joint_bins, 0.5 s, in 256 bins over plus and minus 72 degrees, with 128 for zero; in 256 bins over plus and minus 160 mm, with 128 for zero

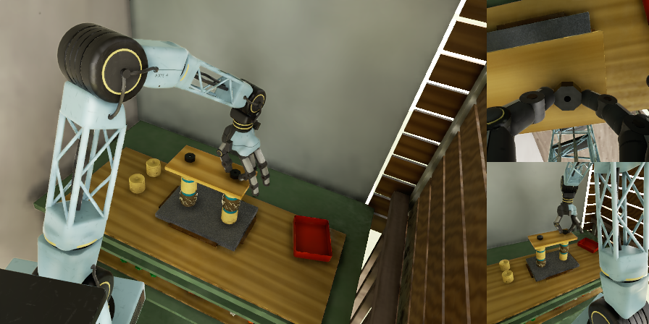R joints 14 16 -19 107 6 58 84, 569 -292 266, 0 1 -100, -49 -87 -1, 29, tips 0 -28 175, 30 102 172, 0 25 177, -30 102 173. Torso joints 466. Camera -345 -345 1062, 77 3 -64, 13 -98 12

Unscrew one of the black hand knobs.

139 127 141 128 124 128 49 25 128 128 128 128 125 130 128 128 128 128 125 128 128
